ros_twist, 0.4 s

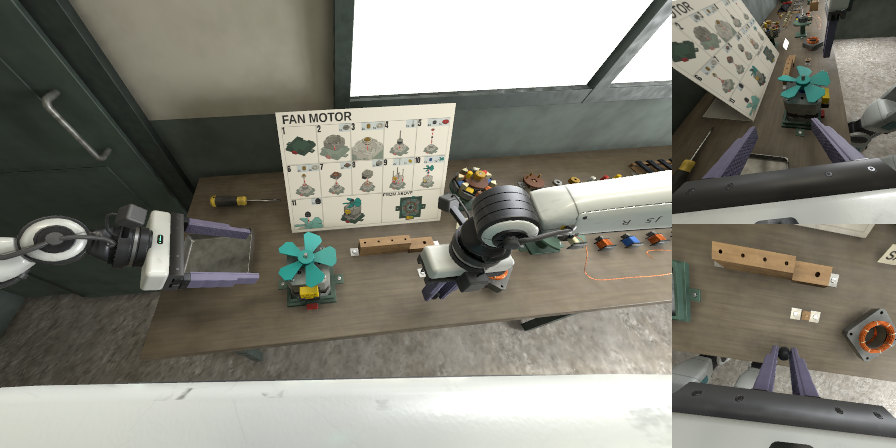R 320 -212 860, -1 0 -100, 9 -100 0, 21. L 386 179 916, 26 -72 -64, -94 -34 0, 99. Base. Head -1 54. Camera 143 -1 1353, 59 -1 -81, -2 -100 0

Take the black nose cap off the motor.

right_twist: {linear: {x: -0.002, y: -0.008, z: -0.093}, angular: {x: 0.00, y: 0.00, z: 0.00}}
right_gripper: {position: 0.000}
left_twist: {linear: {x: 0.065, y: 0.030, z: 0.037}, angular: {x: 0.28, y: 0.15, z: 0.76}}
left_gripper: {position: 0.089}
cmd_vel: {linear: {x: 0.000, y: 0.000}, angular: {z: 0.000}}
head: {pan: 0.00, tilt: 0.00}
